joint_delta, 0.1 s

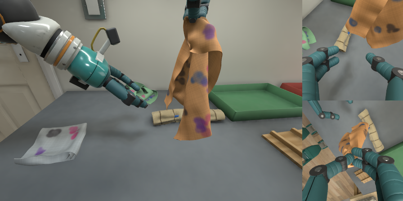R joints 136 43 -119 91 135 -69 76, 456 -73 310, 0 -1 -100, 92 -40 0, 0, tips 0 -6 142, 12 6 145, -12 6 145. L joints 80 62 -86 115 -111 25 -76, 466 36 145, 32 -66 -68, -91 -42 -3, 50, tips 0 34 145, 12 -33 146, -12 -33 146. Torso joints 486. Base. Head 0 30. Camera 199 0 287, 87 0 -50, 0 -100 0

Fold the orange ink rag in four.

Rt500513493i500488494m500488494 L500500500500500500500501t500500500i500499500m500500500 B500500500
